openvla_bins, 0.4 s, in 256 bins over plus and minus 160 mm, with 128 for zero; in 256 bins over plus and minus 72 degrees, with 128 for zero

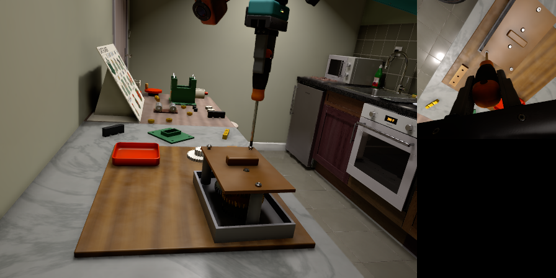R 112 -150 609, -8 95 32, -50 24 -83, 33. Camera 334, 9 -94 -32

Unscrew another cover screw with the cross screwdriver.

128 128 128 136 49 101 55
